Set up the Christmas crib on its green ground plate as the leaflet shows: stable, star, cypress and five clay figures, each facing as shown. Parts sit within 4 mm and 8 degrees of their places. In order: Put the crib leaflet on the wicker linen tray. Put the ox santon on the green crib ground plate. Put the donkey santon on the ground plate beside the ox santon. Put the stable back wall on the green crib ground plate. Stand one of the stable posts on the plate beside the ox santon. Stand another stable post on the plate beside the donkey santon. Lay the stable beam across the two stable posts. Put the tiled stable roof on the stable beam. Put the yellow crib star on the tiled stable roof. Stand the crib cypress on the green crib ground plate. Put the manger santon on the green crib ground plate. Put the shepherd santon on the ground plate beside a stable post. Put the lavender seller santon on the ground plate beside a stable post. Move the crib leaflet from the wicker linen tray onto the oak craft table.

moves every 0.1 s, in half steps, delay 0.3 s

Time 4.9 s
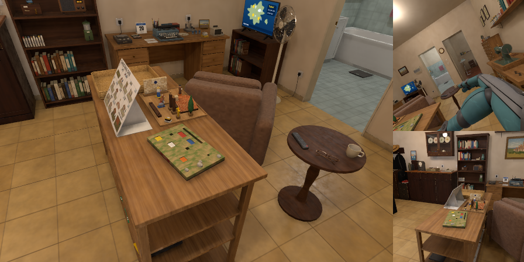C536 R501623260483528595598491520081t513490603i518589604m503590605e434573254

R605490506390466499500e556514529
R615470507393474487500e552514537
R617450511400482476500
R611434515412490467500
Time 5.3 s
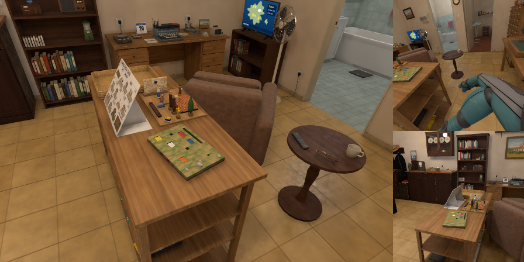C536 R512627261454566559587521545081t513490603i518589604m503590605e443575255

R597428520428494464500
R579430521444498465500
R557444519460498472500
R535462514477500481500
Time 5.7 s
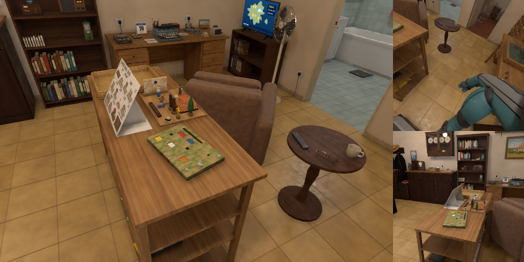C536 R530621261459590512586534539081t513490603i518589604m503590605e451577260

R518480507487500491500
hold
hold
hold
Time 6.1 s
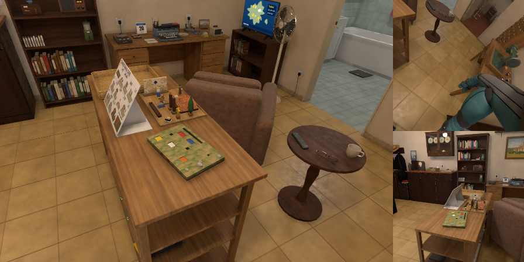C536 R539612263472596491590530533081t513490603i518589604m503590605e454578265

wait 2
B500503500
B500507500
B500512501
B500516501
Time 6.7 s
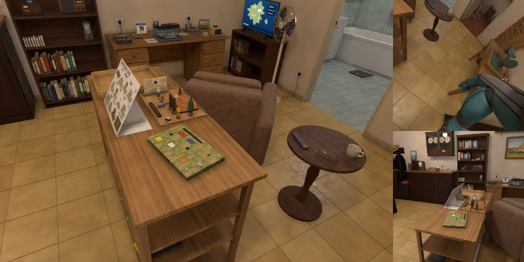C536 R540612263473596490590529532081t513490603i518589604m503590605e455579265

B500520501
B500524501
B500528501
B500532501
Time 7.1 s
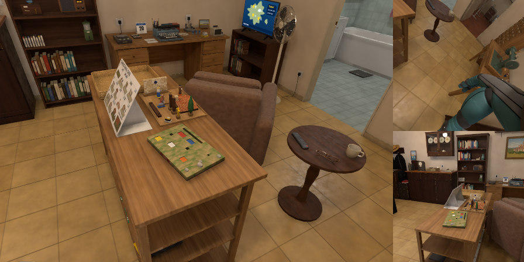C536 R538612268473596490590529532081t513490603i518589604m503590605e453579270

B500535501
B500539502
B500543502
B500546502
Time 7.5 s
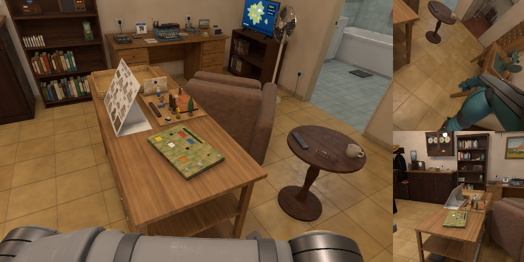C536 R534612279473596490590529533081t513490603i518589604m503590605e449579281

B500549502
B500552502
B500555502
B500558502
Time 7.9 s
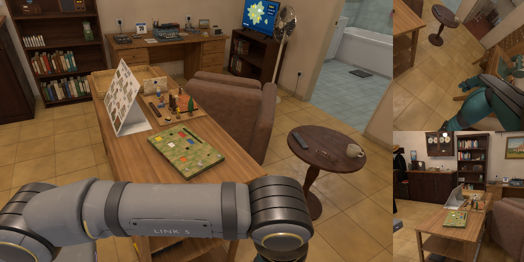C536 R527612297473596490590529533081t513490603i518589604m503590605e442579298

B500561503
B499564503
B499566503
B500568503
